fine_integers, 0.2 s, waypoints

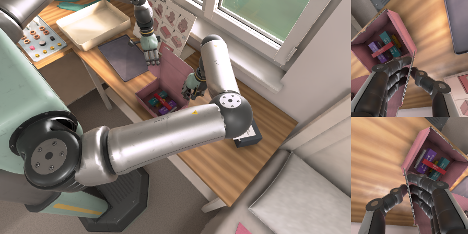R 575 -145 971, -6 22 -97, -55 81 22, 0, tips 0 -11 144, 23 4 145, 0 5 145, -23 6 147. L 581 121 971, -6 -23 -97, 57 79 -22, 0, tips 0 9 145, 23 -4 146, 0 -7 146, -23 -10 148. Base. Camera 148 -462 1696, 36 33 -87, 72 -69 3
57500,-14488,97103,-9017,29847,3644,0,0,-1074,14365,2303,375,14462,0,522,14518,-2303,628,14674,58108,12126,97087,9404,29632,-3702,0,0,868,14472,2303,-378,14620,0,-710,14622,-2303,-969,14753,0,0,0

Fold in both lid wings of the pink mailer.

56774,-13512,97103,-4256,30701,4391,0,0,214,13749,2303,-65,14327,0,11,14296,-2303,-675,14074,57559,11266,97087,4666,30549,-4425,24,0,-736,13658,2303,398,14241,0,-99,14345,-2303,524,14156,-7,-14,-7
